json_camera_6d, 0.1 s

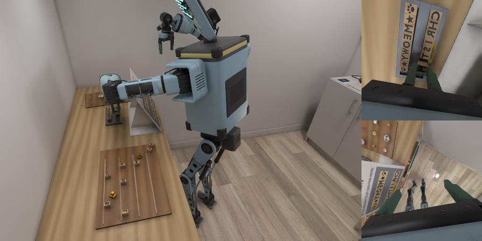R -100 -495 1619, -2 83 56, 60 -43 67, 110. L -419 -61 1494, -2 84 55, 97 -11 22, 24. Base. Camera 849, 2 -83 -56
{"right": {"position": [-0.100, -0.495, 1.619], "rotation": [-0.801, -0.348, 0.487, 0.598, -0.434, 0.673], "gripper": 0.110}, "left": {"position": [-0.419, -0.061, 1.494], "rotation": [-0.243, -0.536, 0.808, 0.970, -0.114, 0.216], "gripper": 0.024}, "base": [0.000, 0.000, 0.000]}

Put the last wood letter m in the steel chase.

{"right": {"position": [-0.101, -0.495, 1.618], "rotation": [-0.801, -0.349, 0.487, 0.598, -0.434, 0.673], "gripper": 0.110}, "left": {"position": [-0.419, -0.061, 1.497], "rotation": [-0.247, -0.541, 0.804, 0.969, -0.117, 0.218], "gripper": 0.018}, "base": [0.000, 0.000, 0.000]}
